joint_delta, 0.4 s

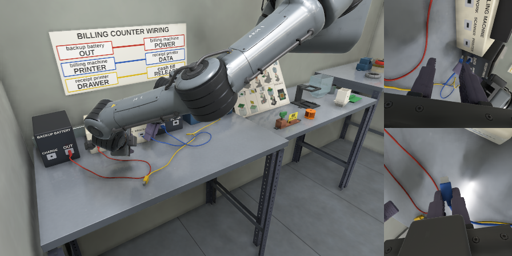R joints 21 0 -30 77 -36 -66 93, 536 34 78, 32 27 -91, -35 -86 -38, 16. L joints 53 35 -73 58 -50 28 -68, 573 148 110, 9 -79 -60, 7 -60 80, 40. Torso joints 588. Base. Camera 250 851 560, 12 -88 -46, -99 -13 -1

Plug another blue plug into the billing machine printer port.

R515495443501602379571484 B500500500
